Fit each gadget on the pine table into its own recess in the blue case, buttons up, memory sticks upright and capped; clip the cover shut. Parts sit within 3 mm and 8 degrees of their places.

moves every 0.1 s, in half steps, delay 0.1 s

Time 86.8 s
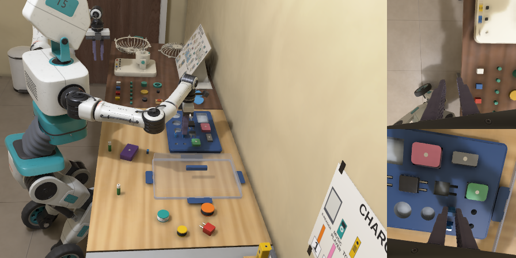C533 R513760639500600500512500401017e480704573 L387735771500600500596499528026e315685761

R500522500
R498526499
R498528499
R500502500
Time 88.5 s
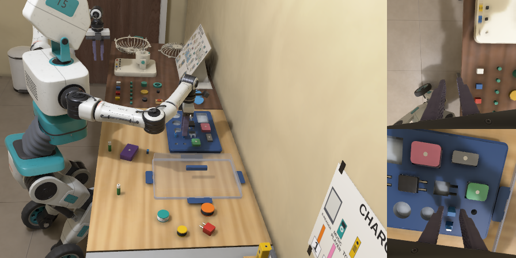C533 R513760639499600499512500401036e480705573 L387735771500600500596500528026e315685761

R488466491
R469472480500502500500
R446482462500506500500
R423492445500508500500
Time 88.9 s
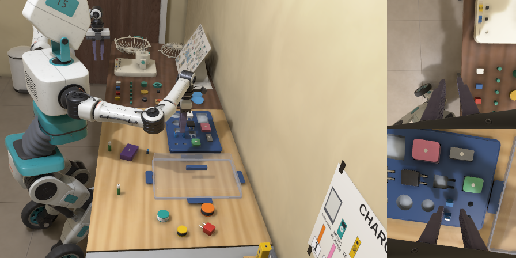C533 R508754635499600500511500401036e479703570 L387735771500600500596500528026e315685761

R407496434500510500500
R399498429500512500500
R402506430499512502500
R412516438499510504500
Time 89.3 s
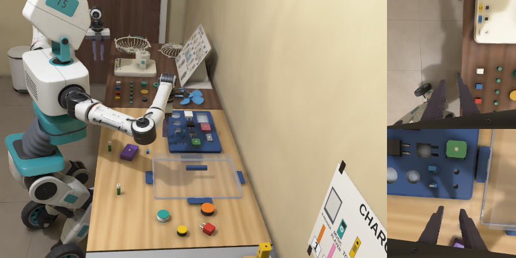C533 R488753621501600500503500400036e472703552 L387735771500600500596500528026e315685761

R429528451499508504500
R448544463499508502500
R466550476499506502500
R483544489499504502500
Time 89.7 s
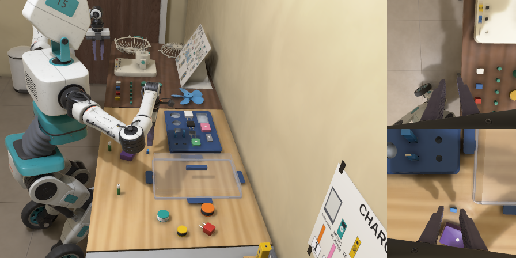C533 R474760611501600500496500400036e463704539 L387735771500600500596500528026e315685761

R493530495
R498514499
R500504500
hold
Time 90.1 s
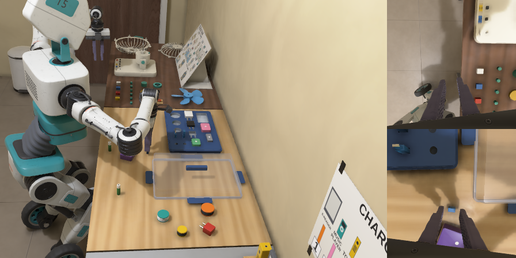C533 R473766611500600500495500400036e461706537 L387735771500600500596500528026e315685761

hold
R500510500500498500500
R500522500
R501526498500498500500
R500524500
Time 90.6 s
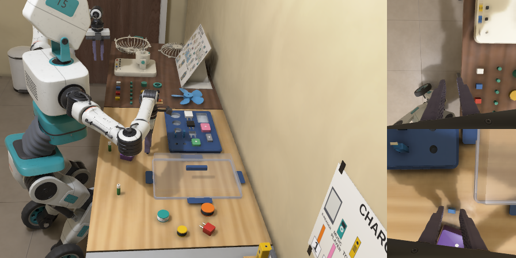C533 R473768610500600499496499400036e461706537 L387735771500600500596500528026e315685761

R500514500
hold
hold
R500500500500500500472
hold
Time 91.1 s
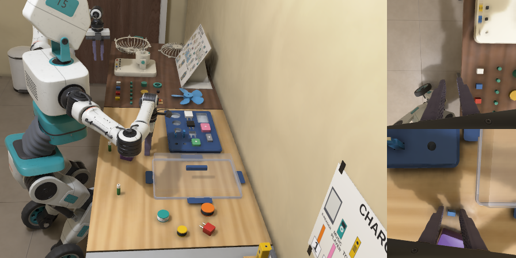C533 R473771610500600500497500400036e461707536 L387735771500600500596500528026e315685761

hold
hold
hold
hold
R500496500
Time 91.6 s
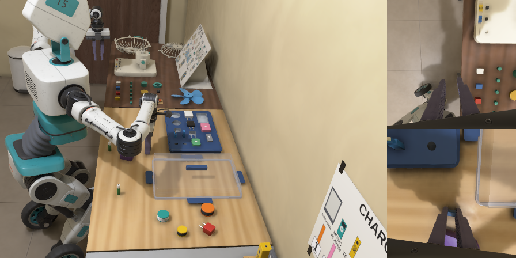C533 R473771610500600500497500400017e461707536 L387735771500600500596500528026e315685761

R500480500
R501458503
R506440507500498500500
R513430511500494500500e517484517
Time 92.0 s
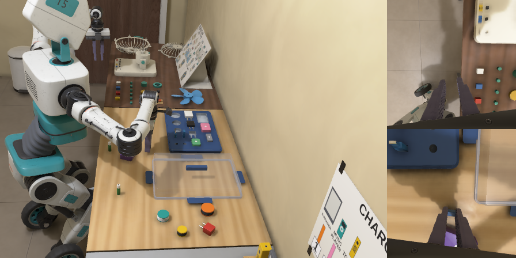C533 R473767611500600500497500400017e461706537 L387735771500600500596500528026e315685761

R521434519499494502500e522482528 Le500498500
R529446526499494502500
R538460536500492500500
R547472546500492500500
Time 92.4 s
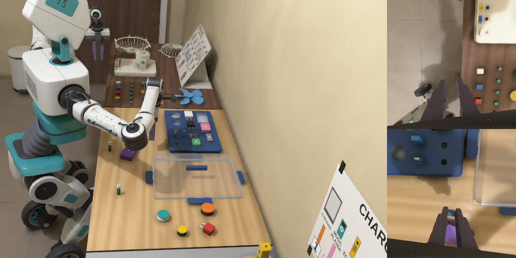C533 R477753614499600500501500400017e466703542 L387735771500600500596500528026e315685761

R558486556500492500500
R567496564501492498500
R566502562501492498500
R560506555501494498500
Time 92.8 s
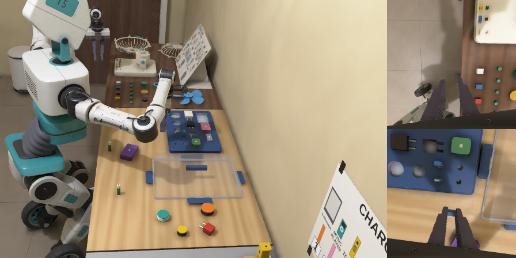C533 R489749626499600500507500400017e474702556 L387735771500600501596500528026e315685761

R549514545501496496500
R537520533501496496500
R519524518
R506526507
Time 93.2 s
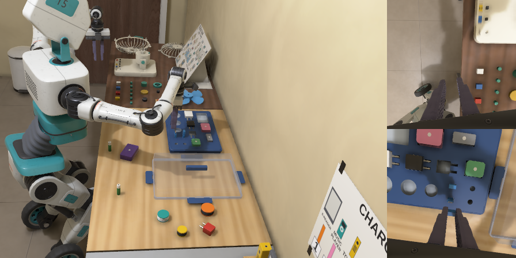C533 R500751636499600500512500401017e478703567 L387735771500600501596500528026e315685761

R502516501
hold
hold
R500502500
R504504501
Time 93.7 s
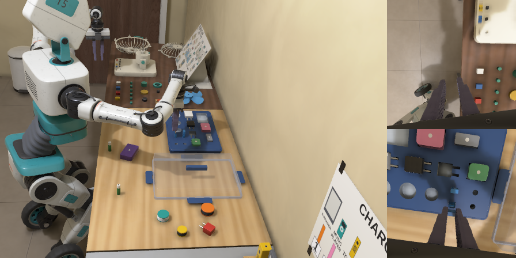C533 R501754637500600500512500401017e478704568 L387735771500600500596500528026e315685761

R506504500
R508504501
R508504501
R506504502
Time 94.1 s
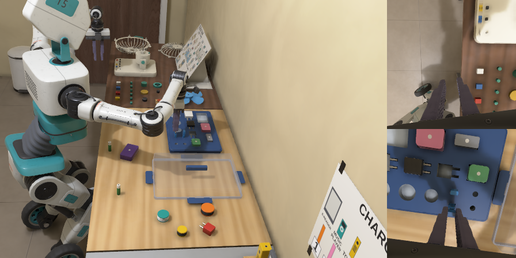C533 R502755637500600500512500401017e479704568 L387735771500600500596500528026e315685761

R502504501
R500506500
R500510500
R500512500
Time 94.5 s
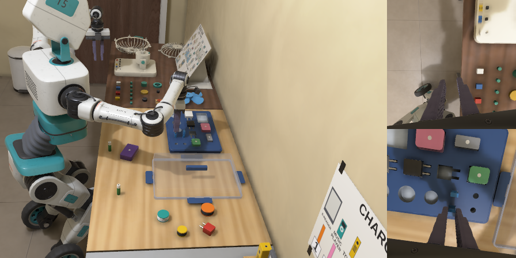C533 R503756638500600500512500401017e479705568 L387735771500600500596500528026e315685761

R501510498
R501510498
R500510500e501496498
R499512502
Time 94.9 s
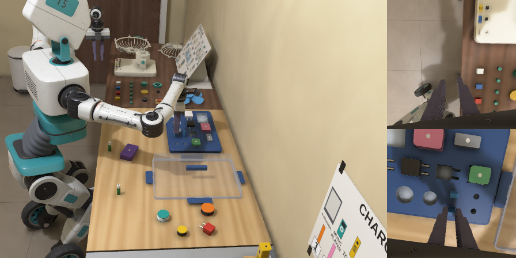C533 R503759637500600500512500401017e478706568 L387735771500600500596500528026e315685761

R500510500
R498514499
R498518499
R500524500499500502500
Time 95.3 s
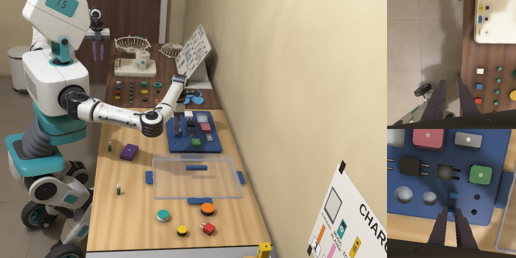C533 R503760638500600500512500401017e478705567 L387735771501600500596499528026e315685761

R500528500
R502502501500500500500
R500502500
hold
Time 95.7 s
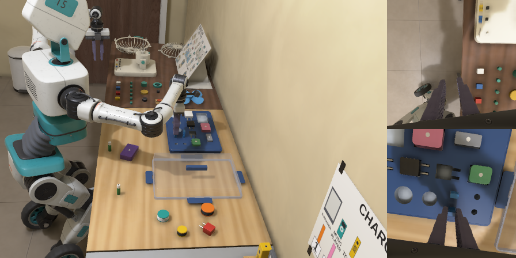C533 R503760638500600500512500401017e478705568 L387735771500600501596499528026e315685761

hold
hold
R500502500499500502500
R500502500499500502540
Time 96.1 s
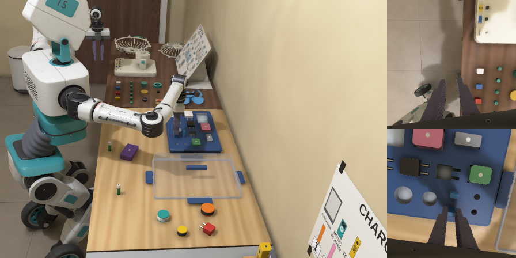C533 R503760637501600500512500401017e478705567 L387735771500600500596500528026e315685761

R500502500499500502540
R498502499500500500540
R497502501500500500540
R500502500500500500540
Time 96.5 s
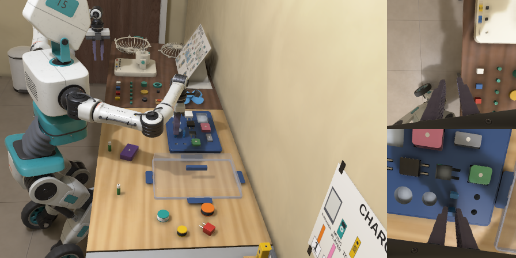C533 R503760637500600500512500401021e478705568 L387735771500600500596500528026e315685761

R502500501500500500527
R500500500
hold
hold
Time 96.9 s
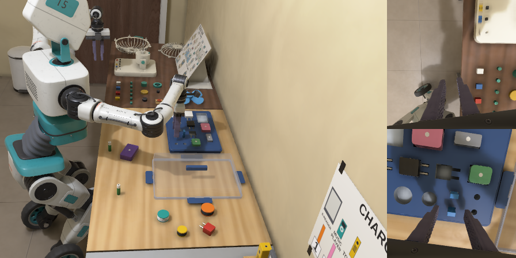C533 R503760637500600500511500401067e478705568 L387735771500600500596500528026e315685761

hold
R501496498
R503480493500502500500
R506464483500504500500
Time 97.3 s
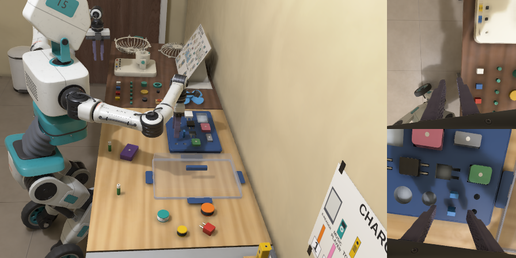C533 R503759637500600500511500401070e478705567 L387735771500600500596500528026e315685761

R513462460498508499500
R521468435496512499500
R528480410497516497500
R534490393497520497500
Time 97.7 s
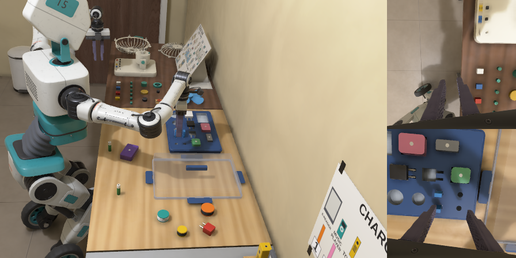C533 R506752626501600499504499400070e477703562 L387735771500600500596500528026e315685761

R538496384497524497500
R537500381496526494500
R538500379496528494500
R540500380496528494500
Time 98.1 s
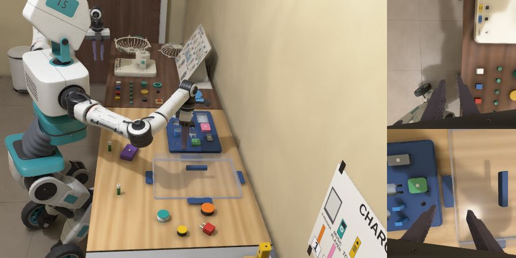C533 R515751601504600496485497401070e469703547 L387735771500600500596500528026e315685761

R540500380496528494500
R537500381494530493500
R537500381495530492500
R539500382497528492500
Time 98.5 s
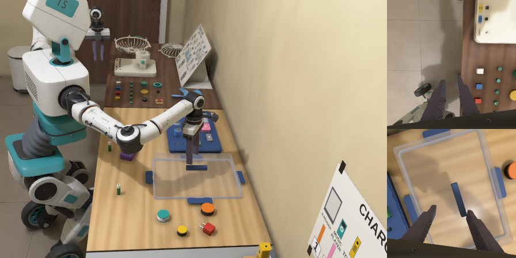C533 R523751574507599492463495407070e461703537 L387735771500600500596499528026e315685761

R540500380497528492500
R540500380497528490500
R539500382497526490500
R537502388497524492500
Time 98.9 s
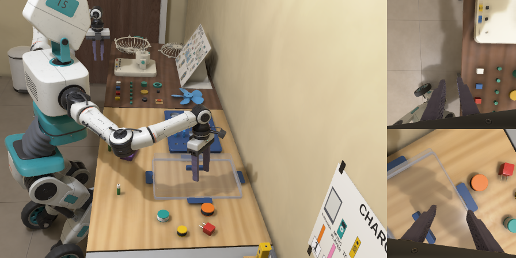C533 R531751548511599489444497417070e456704531 L387735771500600500596499528026e315685761

R534510400498520493500
R528520415498516493500
R522532436498514495500
R516544457498510495500
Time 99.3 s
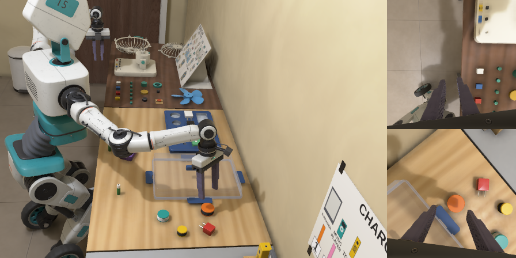C533 R538754526513598487432499426070e455704531 L387735771500600500596499528026e315685761

R510544478498508495500
R504536491499506497500
R503520499
hold
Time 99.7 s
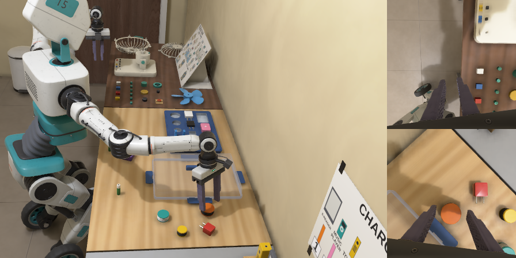C533 R539763522514598485428500430070e455705531 L387735771500600500596500528026e315685761

hold
hold
R500510500
R498520499
R498522499
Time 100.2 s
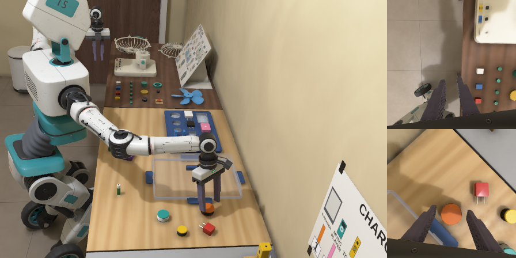C533 R539764522514598485429500430070e455705531 L387735771500600500596500528026e315685761

R500518500
R500512500
R500504500
hold
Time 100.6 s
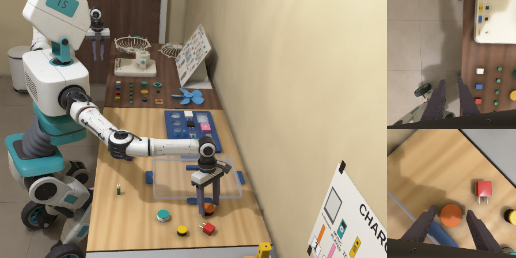C533 R539768522514598485429500430070e454705530 L387735771500600500596500528026e315685761

hold
hold
R500500500500500500470
hold
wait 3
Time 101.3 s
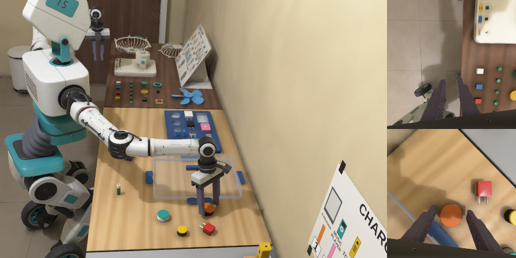C533 R539768522514598485429500430061e454705530 L387735771500600500596500528026e315685761

hold
R500496500
R499478502
R500456504500498500500
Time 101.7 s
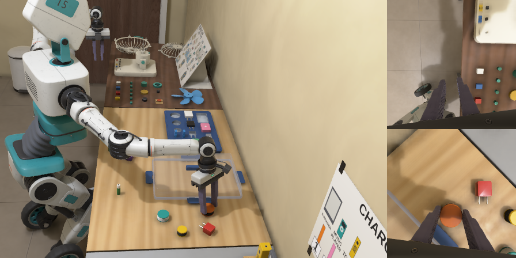C533 R539767522514598485428500430050e454705530 L387735771500600500596500528026e315685761

R498438510500492500500
R497430520500488500500
R491438535500488500500
R488450549499488502500
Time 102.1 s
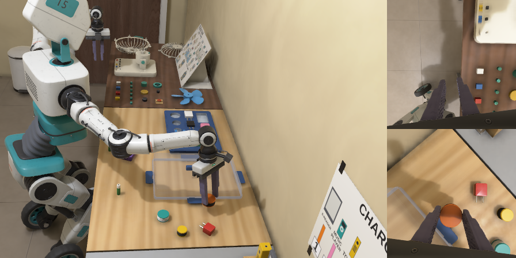C533 R539755524516598486432500426050e455704531 L387735771500600501596500528026e315685761

R486466563499486502500
R484480582500482500500
R477492598500478500500
R473498610502476501500
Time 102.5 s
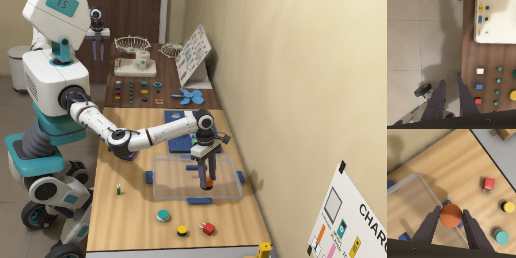C533 R536747538517598487441500419050e454703530 L387735771500600501596500528026e315685761

R472500618502474501500
R472502622501470503500
R474502625501468503500
R472500624502470501500
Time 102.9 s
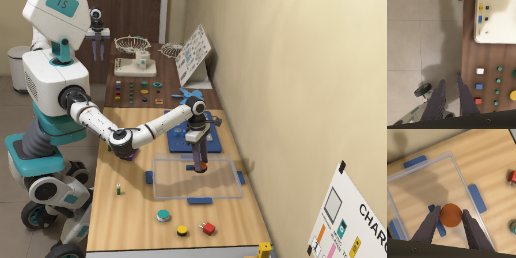C533 R530746563519598490459499409050e456704532 L387735771500600501596500528026e315685761

R471500622502468501500e530498533
R472500622501468503500e536496540 Le498498499
R474502625501468503500
R474500623502466501500
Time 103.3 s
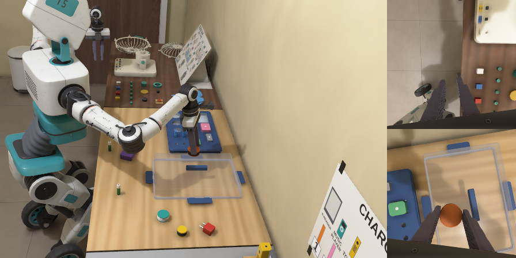C533 R524747591520598496482499402050e464704540 L387735771500600501596500528026e315685761

R472498622502466501500
R471500622502468501500
R472500622500468500500
R472500622501468498500
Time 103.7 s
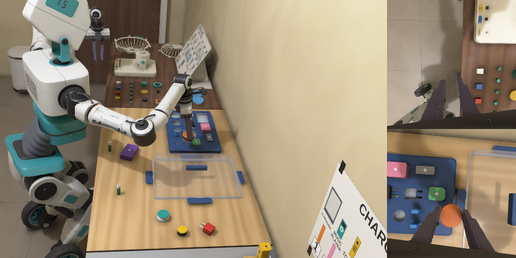C533 R518747618520598501507500400050e473705553 L387735771500600501596500528026e315685761

R472500622503468499500e529494582 Le498500499
R472500622502470501500
R474498623502472501500
R472500622501472498500
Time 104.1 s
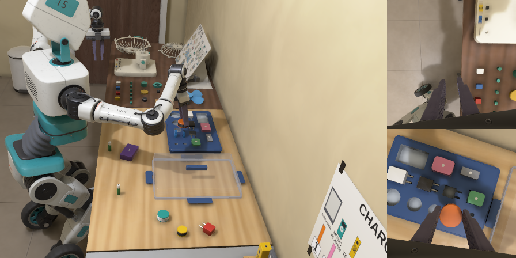C533 R512747645519598506530500405050e480704572 L387735771500600501596500528026e315685761

R473500620501472498500
R475500617503474499500
R477510605502480501500
R479520588502484501500
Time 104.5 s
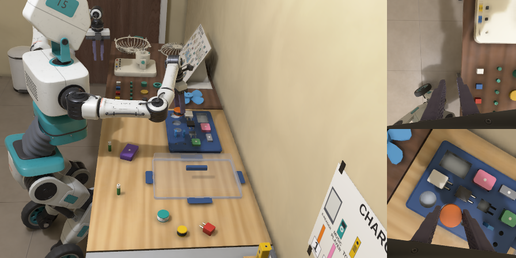C533 R506747672518598510550500413050e481703595 L387735771500600501596500528026e315685761

R486534565503486499500
R491546541503488499500
R497546520
R500536506500496500500
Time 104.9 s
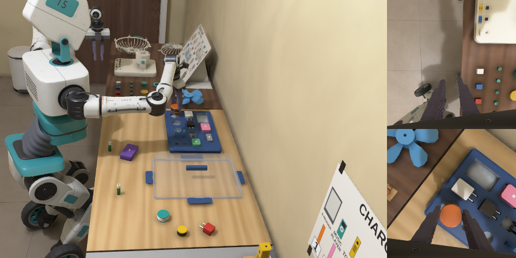C533 R503754687516598512559500419050e480705607 L387735771500600501596500528026e315685761

R500520500
hold
hold
hold
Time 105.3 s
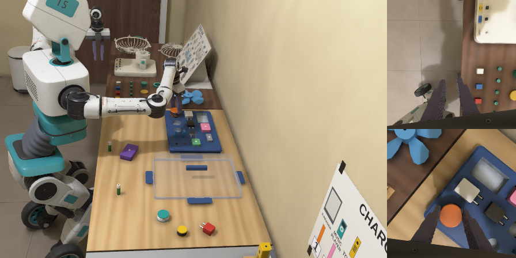C533 R503759688516598512560500420050e479708607 L387735771500600500596500528026e315685761

R500502500
R502506501501500498500
R504510501
R502510501
R500508500
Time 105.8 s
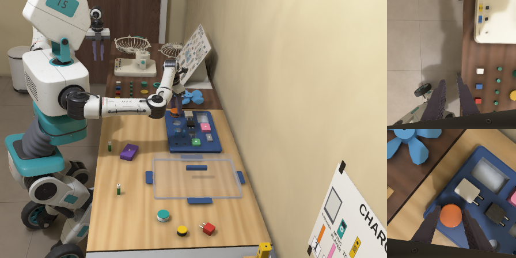C533 R503760688517598513560500420050e479708606 L387735771500600500596500528026e315685761

R500508500
R500510500
R500510500502500501500
R500510500
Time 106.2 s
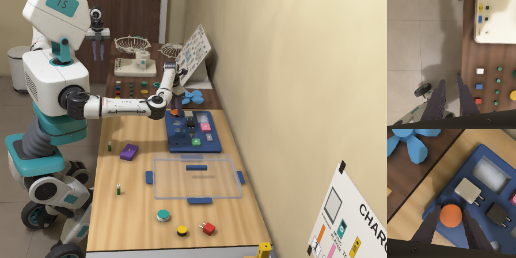C533 R503762688517598512560500420050e479709606 L387735771500600500596500528026e315685761

R500510500
R500508500
hold
hold
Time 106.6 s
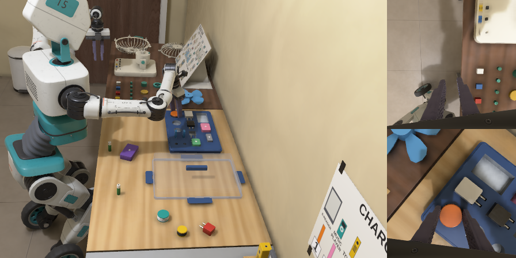C533 R503764688517598513560501420050e480710606 L387735771500600500596500528026e315685761

hold
R500500500500500500510
hold
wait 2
R498488499
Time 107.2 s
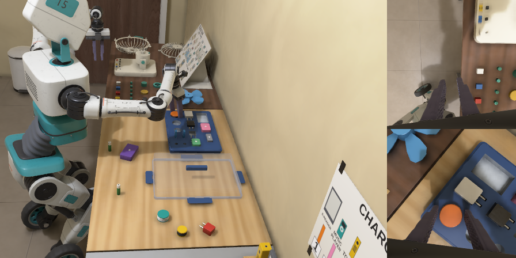C533 R503764688517598513560501420060e480710606 L387735771500600500596500528026e315685761

R499466497
R500454483
R499454463499502502500
R498464437499504502500
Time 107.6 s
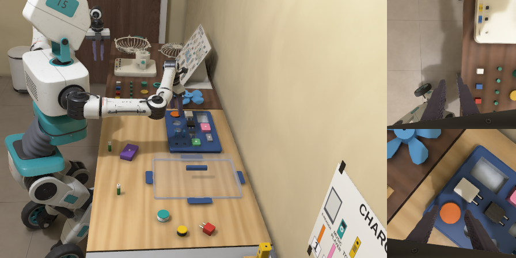C533 R503758686517598513560501420060e480708605 L387735771500600500596500528026e315685761

R498476411499504502500
R497488390499506504500
R496496376498506506500
R496502372496506505500
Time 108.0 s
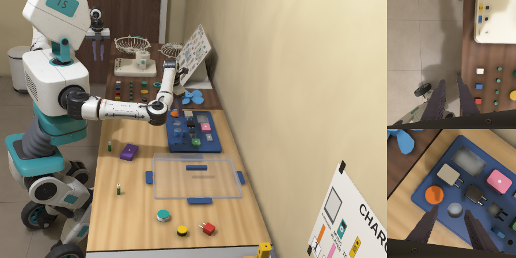C533 R502752668516598513557501418060e481707588 L387735771500600500596500528026e315685761

R496502372496508505500
R494502371497508507500
R494502371497508507500
R496502372495508507500
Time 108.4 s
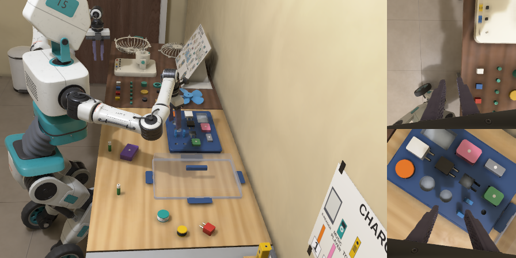C533 R501752640513599511553502415060e477708563 L387735771500600500596500528026e315685761

R496500372496510505500
R496500372498510506500
R496500372497508507500
R496502372495508507500
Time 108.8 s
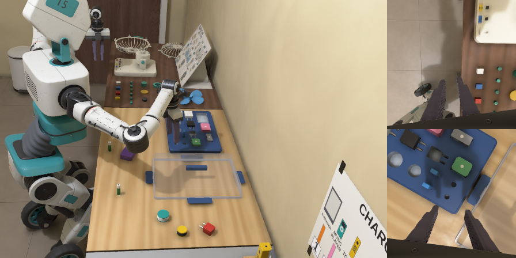C533 R500752612511599509547503412060e464706540 L387735771500600500596500528026e315685761

R496500372496510505500
R495500374496510505500
R495500374496510505500e429488451
R497500375496508505500
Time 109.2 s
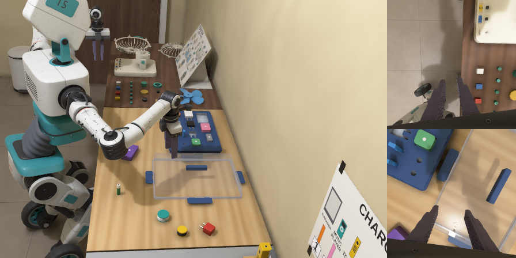C533 R499752584507600506540503409060e446702524 L387735771500600500596499528026e315685761

R497500375496508505500
R496500372496510505500
R496500372497508503500
R495500374497508503500e453498484
